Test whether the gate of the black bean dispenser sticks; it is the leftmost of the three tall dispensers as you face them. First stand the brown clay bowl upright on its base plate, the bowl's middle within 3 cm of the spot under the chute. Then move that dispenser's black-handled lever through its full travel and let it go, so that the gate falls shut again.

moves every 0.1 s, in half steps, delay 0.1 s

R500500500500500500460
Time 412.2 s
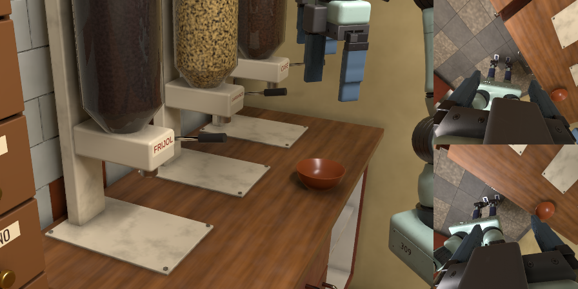C522 R550554515500600500467500594094e615525536 L543554442500600500467500594094e607535436

R500504503501502501460
R500512508501506501475
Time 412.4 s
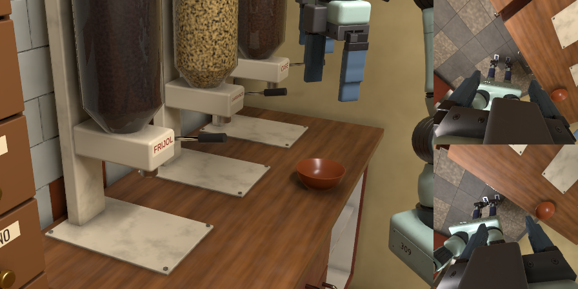C522 R550554515500600500467500594054e615525536 L543554442500600500467500594094e607535436

R499528521506514503500
R499546535510524504500
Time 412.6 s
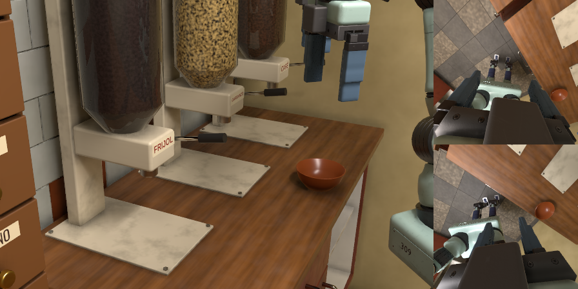C522 R550555515499600501468499595049e616525536 L543554442500600500467500594094e607535436

R501562548516532507500
R502574555517538508500
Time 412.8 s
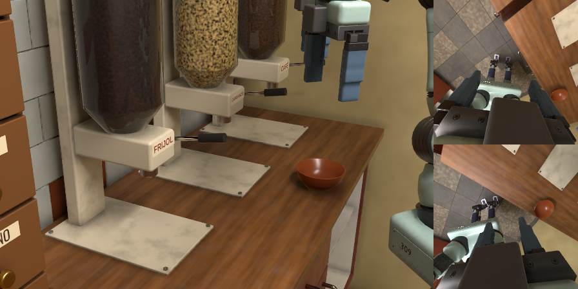C522 R550559518499600504475496597049e618524536 L543554442500600500467500594094e607535436

R504582562519542510500
R502584564519544510500
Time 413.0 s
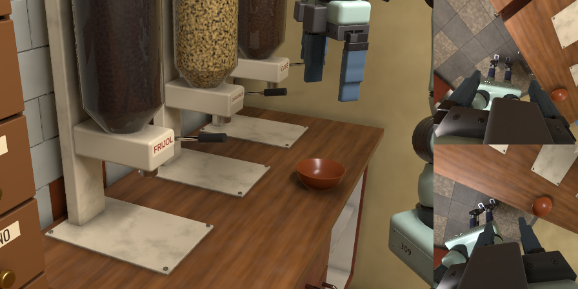C522 R550565523497600509486491599049e621524536 L543554442500600500467500594094e607535436

R502586566519544510500
R504584565519544510500
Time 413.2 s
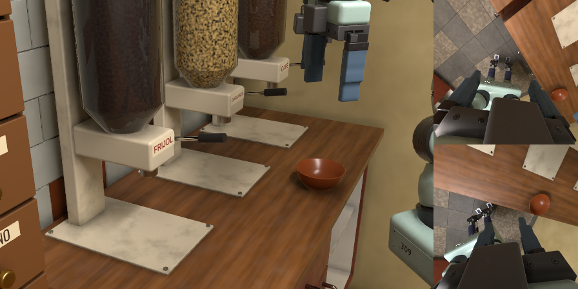C522 R550572528496599514498485599049e624524535 L543554442500600500467500594094e607535436

R504584565519544510500
R504584565520544511500
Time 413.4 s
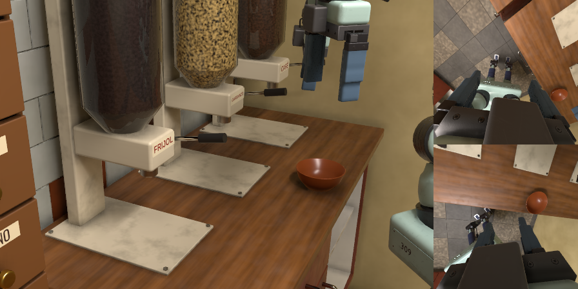C522 R550580534495598522514479597049e627524534 L543554442500600500467500594094e607535436

R504584565520544511500
R502584564519544510500
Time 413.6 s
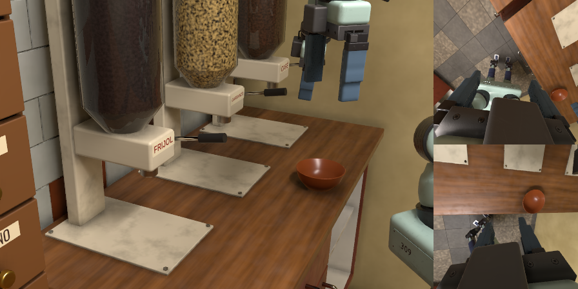C522 R550585538495596526524476594049e627524534 L543554442500600500467500594094e607535436

R505584564519544510500
R505584564520544508500
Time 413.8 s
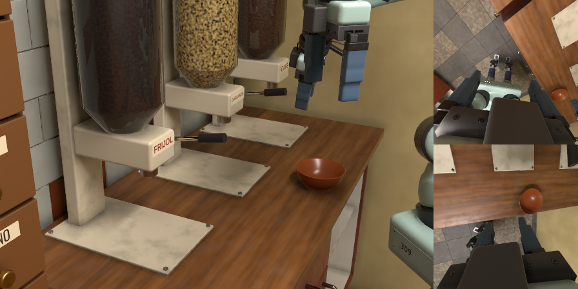C522 R551592544496595532536472589049e627524533 L543554442500600500467500594094e607535436

R505584564520544508500
R505584564519544510500
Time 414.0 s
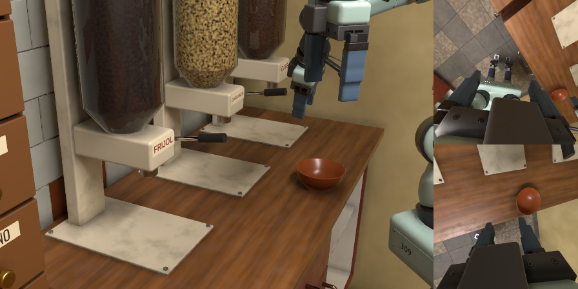C522 R551599549499593537547468582049e624523532 L543554442500600500467500594094e607535436

R505584564519544510500
R507584562520544511500
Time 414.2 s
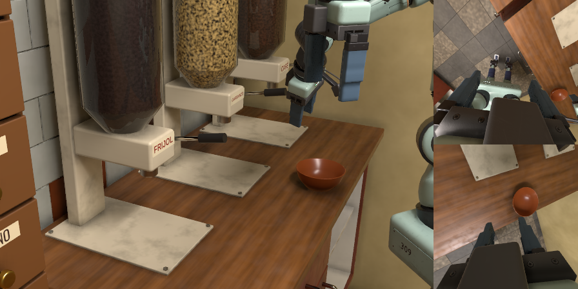C522 R551606554501591542558465574049e621523532 L543554442500600500467500594094e607535436

R507584562520544511500
R507584562520542511500
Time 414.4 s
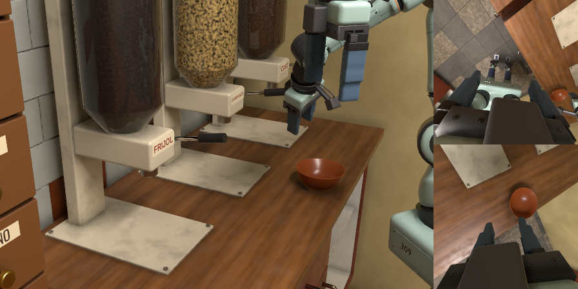C522 R552613559504588547567463564049e616524533 L543554442500600500467500594094e607535436

R507584562519544510500
R507584562519544510500
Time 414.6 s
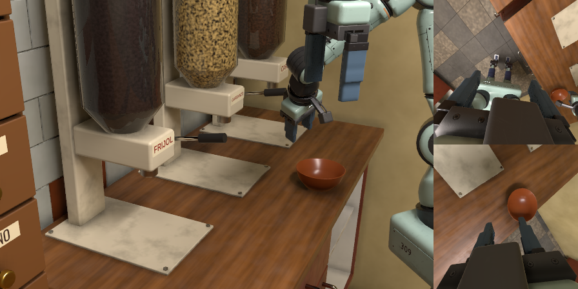C522 R552620564508586551576462553049e610525534 L543554442500600500467500594094e607535436

R508584561519544510500
R508584561520544511500
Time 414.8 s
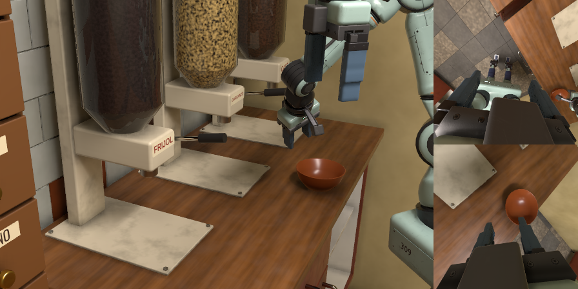C522 R553626569512583554582461541049e604527537 L543554442500600500467500594094e607535436

R507580559519542510500
R505576555519540510500
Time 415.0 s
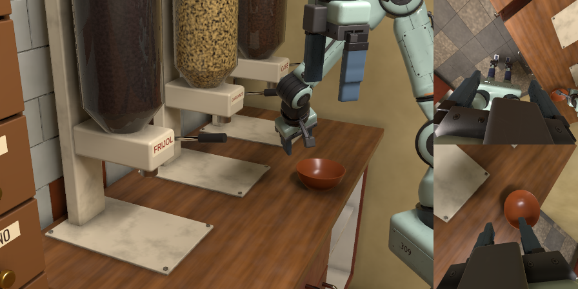C522 R554633574517581556588462529049e597530540 L543554442500600500467500594094e607535436

R505562547516532507500
R505546532511524505500
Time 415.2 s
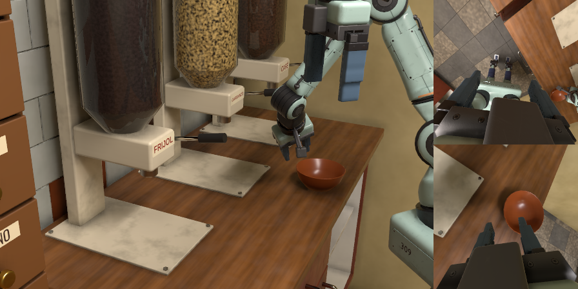C522 R554639579521578558591463517049e590534543 L543554442500600500467500594094e607535436

R503528520507514504500
hold
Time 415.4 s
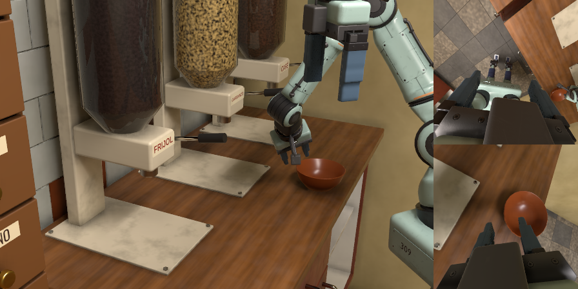C522 R554643581524577559593463510049e586537546 L543554442500600500467500594094e607535436

hold
hold
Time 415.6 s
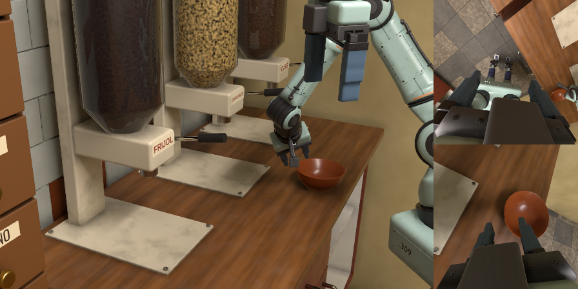C522 R555644582525576560593464507049e584539546 L543554442500600500467500594094e607535436

R500502500
R501510504
R504520510
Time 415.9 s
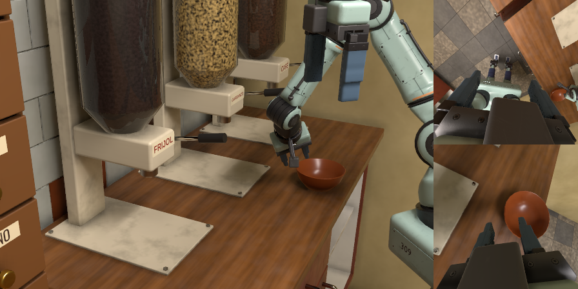C522 R555645582525576560593464507049e584539546 L543554442500600500467500594094e607535436

R509538517
R510550524
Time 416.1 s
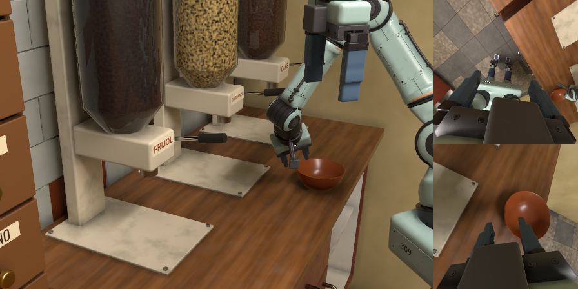C522 R555646583525576560593464507049e584539547 L543554442500600500467500594094e607535436

R515560528
R513562530
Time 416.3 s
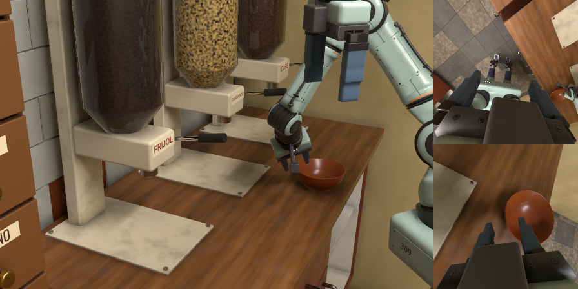C522 R556650585525576560593464507049e582541548 L543554442500600500467500594094e607535436

R512554525
R509542520
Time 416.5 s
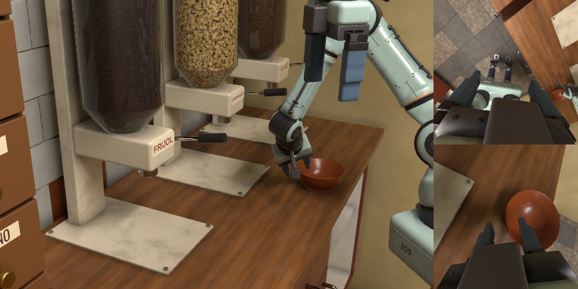C522 R557656588525576560593464507049e578545551 L543554442500600500467500594094e607535436

R506524511
R503512506
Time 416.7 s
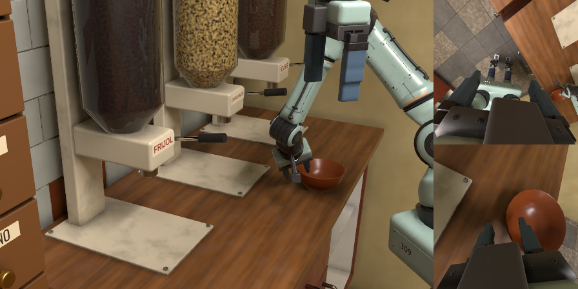C522 R558659589525576560593464507049e577547552 L543554442500600500467500594094e607535436

hold
hold
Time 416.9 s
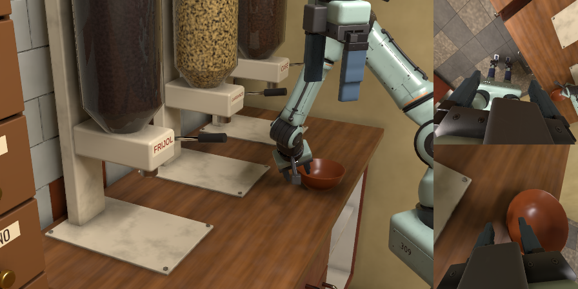C522 R558660589525576560593464508049e576547552 L543554442500600500467500594094e607535436

hold
R500500500500502500460
R500500500500502500460
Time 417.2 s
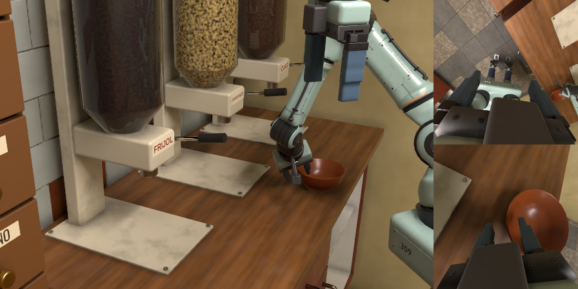C522 R558660589525576560593464507049e576547552 L543554442500600500467500594094e607535436

R500500500500500500460
R500500500500500500481
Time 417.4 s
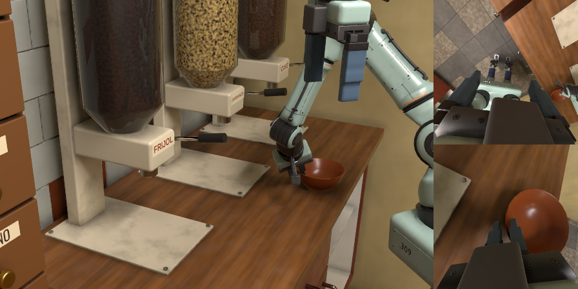C522 R558659589525576559593464507008e576547552 L543554442500600500467500594094e607535436

hold
hold
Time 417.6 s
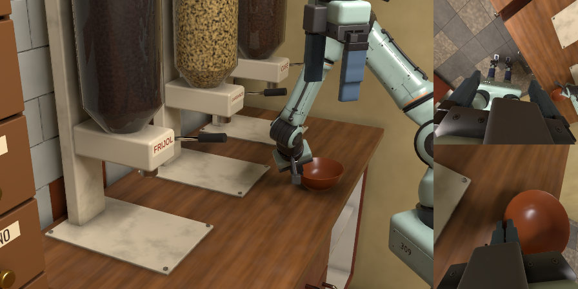C522 R558659589525576560593464507007e577547552 L543554442500600500467500594094e607535436

hold
R500494500
R500482500
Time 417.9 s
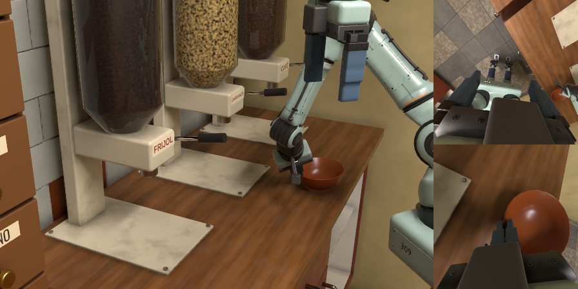C522 R558659589525576559593464507007e577547552 L543554442500600500467500594094e607535436

R500464500
R499452499
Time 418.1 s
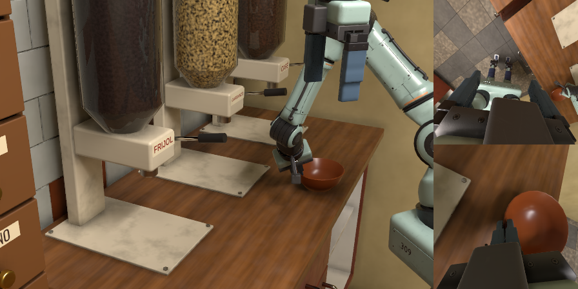C522 R558659589525577559593464507007e577547552 L543554442500600500467500594094e607535436

R499452499
R500460500
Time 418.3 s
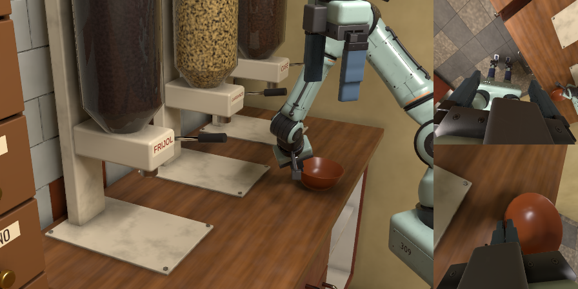C522 R558655589525577559593465507007e579544551 L543554442500600500467500594094e607535436

R500474500
hold
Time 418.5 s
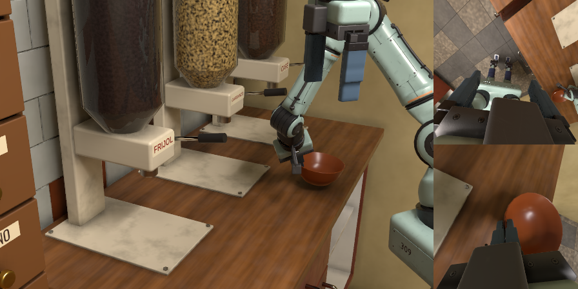C522 R558652589525577559593465507007e581542549 L543554442500600500467500594094e607535436

hold
hold
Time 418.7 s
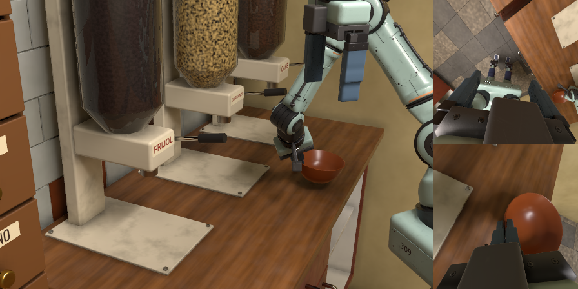C522 R558650589525577559593465507007e582541549 L543554442500600500467500594094e607535436

hold
R494498489500496497500
R483498475500490497500
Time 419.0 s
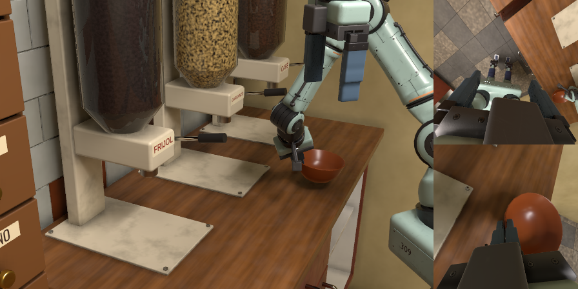C522 R558650589525577559593465507007e582541549 L543554442500600500467500594094e607535436

R465498447500480497500
R447498423501472499500e484504488
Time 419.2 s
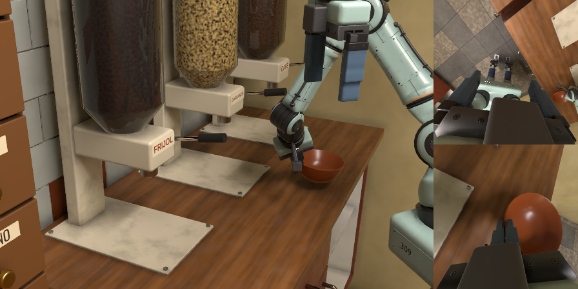C522 R556650587523576560593464510007e582541548 L543554442500600500467500594094e607535436

R432498401501464499500
R423498387501460496500
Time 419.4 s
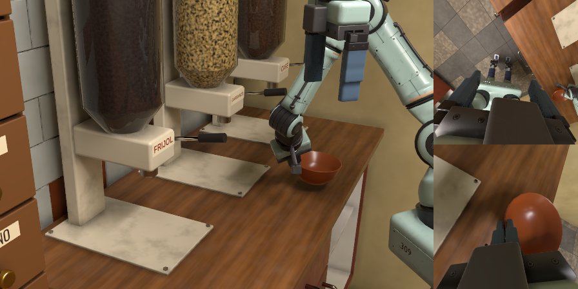C522 R553650583520576561592464515007e581541547 L543554442500600500467500594094e607535436

R419498380501458496500
R419498377501456496500
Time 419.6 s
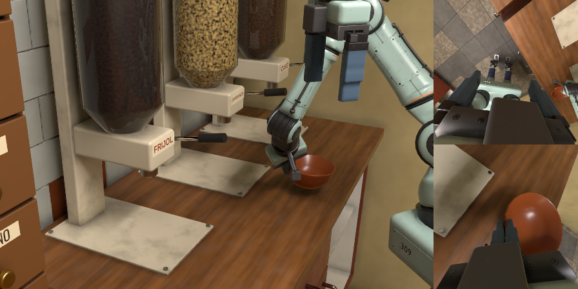C522 R546650572512576564589463527007e577543545 L543554442500600500467500594094e607535436

R418498375501456499500
R418498375501456499500
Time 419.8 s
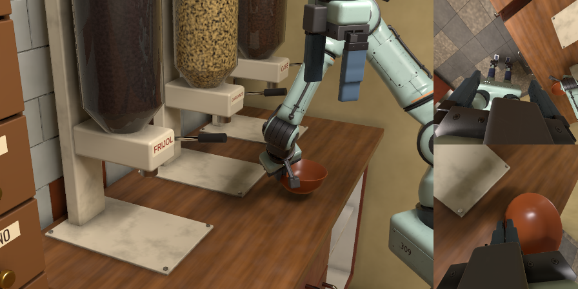C522 R541650564507576565586462535007e575544543 L543554442500600500467500594094e607535436

R418498375500456497500
R418498375500456497500
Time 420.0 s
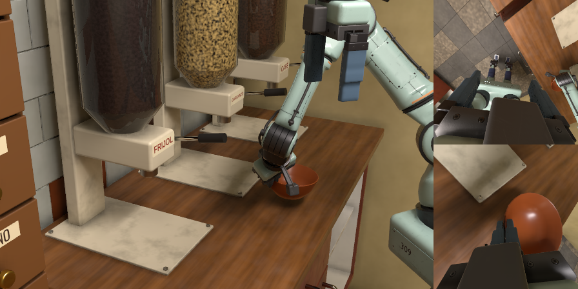C522 R534650554499575566580462545007e572545540 L543554442500600500467500594094e607535436

R418496375500456497500e454530461
R419498374501456499500
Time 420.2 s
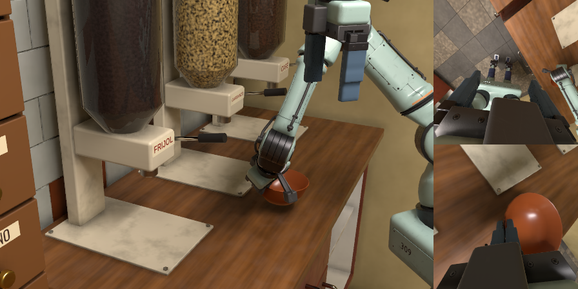C522 R526650542490576565572461557007e566548535 L543554442500600500467500594094e607535436

R419498374501456499500
R417498373501454499500
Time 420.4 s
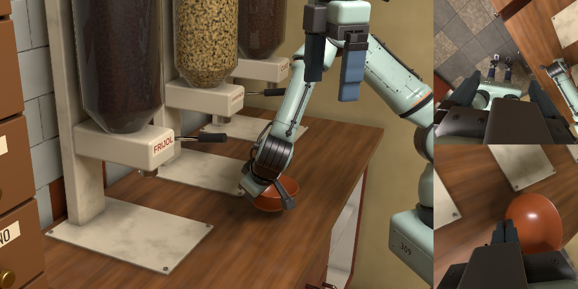C522 R521649534484576564566461563007e564550534 L543554442500600500467500594094e607535436

R417498373500454497500
R416498374500454497500
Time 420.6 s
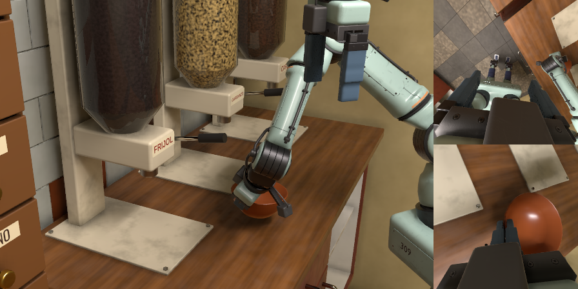C522 R514649524477575561558460571007e561552530 L543554442500600500467500594094e607535436

R411498380503454497500
R405498388503452497500e467544454
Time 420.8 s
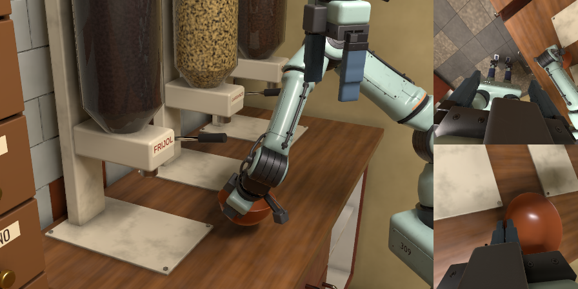C522 R507649514469576558548460578007e558555525 L543554442500600500467500594094e607535436

R395500407501452499500
R389500428501450499500
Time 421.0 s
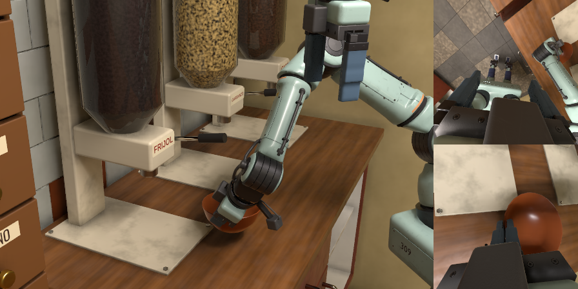C522 R497649502461576553534459584007e554560520 L543554442500600500467500594094e607535436

R379502464501450499500
R371502495501452499500
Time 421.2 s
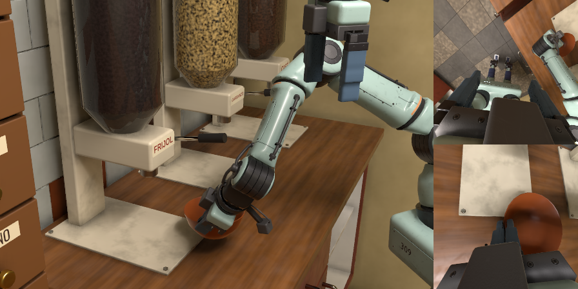C522 R491649497456576548525459588007e553562519 L543554442500600500467500594094e607535436

R370506525501454499500
R378510540501460499500
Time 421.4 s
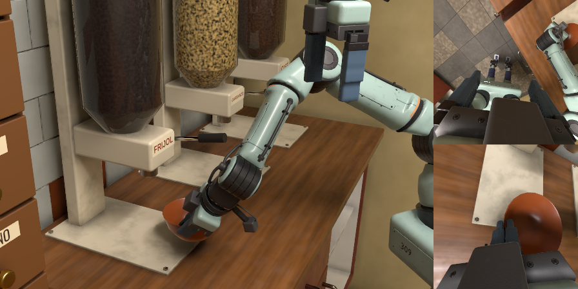C522 R481650495451576542512458590007e551565519 L543554442500600500467500594094e606535436

R404518541501468499500
R433526532501478499500
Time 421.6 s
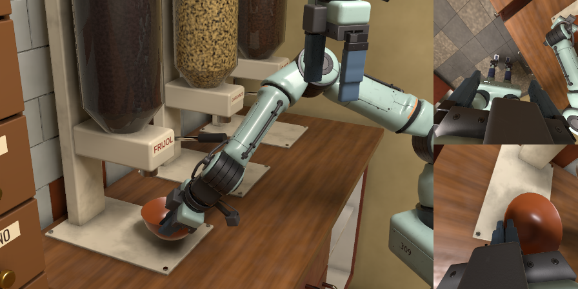C522 R471651498446576536501458591007e550568521 L543554442500600500467500594094e606535436

R464530520501486501500
R482528513
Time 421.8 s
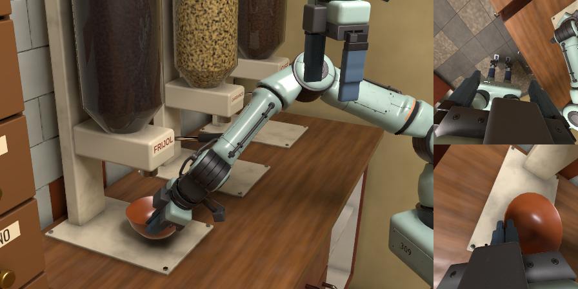C522 R464653501444577532494458591007e549571522 L543554442500600500467500594094e607535436

R493520507
R497510503500500500500
